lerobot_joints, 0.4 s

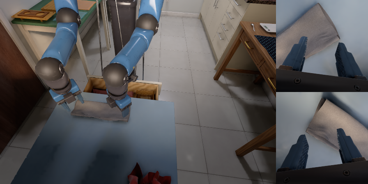R joints -12 24 71 1 -101 -32, 542 -108 188, -12 0 -99, -70 71 8, 54. L joints -13 24 71 2 -101 -30, 541 99 190, -12 0 -99, 69 72 -8, 54. Torso joints 756. Base. Camera 892 199 727, -65 -5 -76, -11 99 3
{"right_j1.pos": -12.5, "right_j2.pos": 23.6, "right_j3.pos": 71.0, "right_j4.pos": 1.4, "right_j5.pos": -101.0, "right_j6.pos": -32.0, "right_grip.pos": 58, "left_j1.pos": -13.4, "left_j2.pos": 23.8, "left_j3.pos": 71.0, "left_j4.pos": 1.8, "left_j5.pos": -101.2, "left_j6.pos": -30.1, "left_grip.pos": 57, "t1.pos": 756.0, "forward.pos": 0.0, "left.pos": 0.0, "turn_left.pos": 0.0}

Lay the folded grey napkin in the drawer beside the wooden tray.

{"right_j1.pos": -13.2, "right_j2.pos": 20.7, "right_j3.pos": 74.6, "right_j4.pos": 1.5, "right_j5.pos": -99.2, "right_j6.pos": -15.1, "right_grip.pos": 58, "left_j1.pos": -14.2, "left_j2.pos": 20.9, "left_j3.pos": 74.6, "left_j4.pos": 1.8, "left_j5.pos": -99.3, "left_j6.pos": -13.6, "left_grip.pos": 57, "t1.pos": 756.0, "forward.pos": 0.0, "left.pos": 0.0, "turn_left.pos": 0.0}
